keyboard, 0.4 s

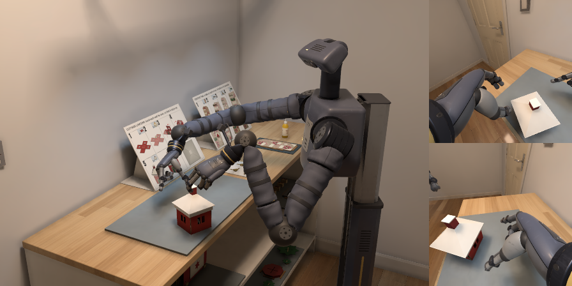R -158 777 1634, 32 81 -50, -83 -2 -56, 69, tips 17 -14 122, 21 105 125, 6 35 73, -10 40 66, -22 39 59. L -56 692 1450, -33 89 31, 78 8 61, 53, tips 15 -13 124, 24 -80 125, 7 -80 126, -10 -41 65, -22 -39 59. Camera 903, 0 35 94, 100 0 0

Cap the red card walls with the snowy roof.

L> d1 r1 s9 x1
